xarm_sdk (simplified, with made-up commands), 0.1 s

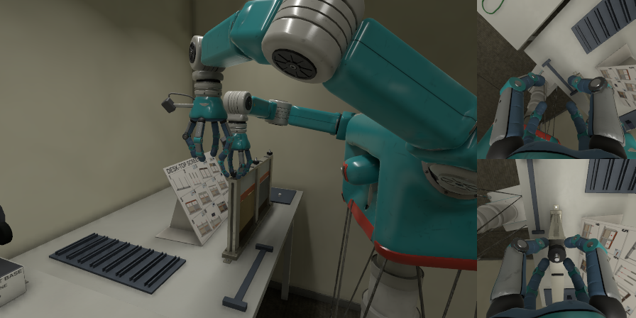R 472 -55 279, 1 1 -100, 55 -83 0, 36, tips 0 -25 123, 25 0 123, 0 24 123, -25 0 123. L 499 152 373, 0 0 -100, 99 -11 0, 50, tips 0 32 123, 32 0 123, 0 -32 123, -32 0 123. Base. Camera 335 708 477, 16 -97 -19, -98 -17 3
right.set_servo_cartesian([472.3, -54.5, 278.8, 180.0, -0.6, 33.5])
right.set_gripper_position(243)
right.move_thumb(0.0, -25.0, 123.2)
right.move_index(25.2, 0.0, 122.9)
right.move_middle(0.0, 24.5, 122.6)
right.move_ring(-25.4, 0.0, 123.1)
left.set_servo_cartesian([499.2, 151.7, 372.6, -179.8, 0.0, 83.8])
left.set_gripper_position(340)
left.move_thumb(0.0, 31.8, 123.3)
left.move_index(32.1, 0.0, 122.7)
left.move_middle(0.0, -32.0, 122.9)
left.move_ring(-31.9, 0.0, 122.8)
base.move(0.0, 0.0, 0.0)

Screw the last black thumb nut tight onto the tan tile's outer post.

right.set_servo_cartesian([472.5, -53.7, 278.6, 179.8, -0.5, 59.3])
right.set_gripper_position(246)
right.move_thumb(0.0, -24.6, 123.4)
right.move_index(25.1, 0.0, 123.0)
right.move_middle(0.0, 24.3, 122.7)
right.move_ring(-25.6, 0.0, 123.1)
left.set_servo_cartesian([499.2, 151.8, 372.6, -179.8, 0.0, 83.8])
left.set_gripper_position(337)
left.move_thumb(0.0, 31.4, 123.2)
left.move_index(32.1, 0.0, 122.6)
left.move_middle(0.0, -32.1, 122.8)
left.move_ring(-31.6, 0.0, 122.8)
